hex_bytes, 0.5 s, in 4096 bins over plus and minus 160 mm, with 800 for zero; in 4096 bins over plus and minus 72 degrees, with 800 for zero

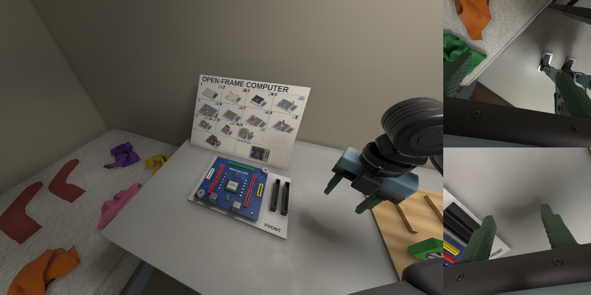R 301 332 190, 0 100 0, 68 0 -73, 58. L -491 339 54, 1 100 -1, 99 0 17, 110. Base. Camera 442, 0 66 75, 100 0 0

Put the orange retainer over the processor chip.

A64DA5810804803917790800800800800800800000800800800
